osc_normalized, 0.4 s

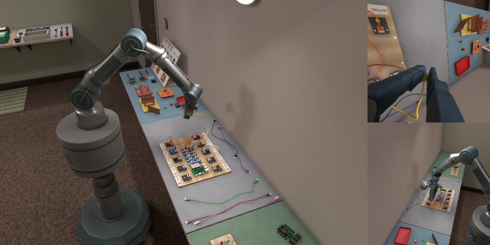R 474 -305 152, 22 46 -86, 70 54 47, 9. Base. Camera -439 -1294 1063, 54 60 -58, 73 -68 -3

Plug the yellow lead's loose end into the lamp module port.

[-0.055, -0.131, -0.010, -0.330, -0.153, 0.248, 0.85, 0.000, 0.000, 0.000]
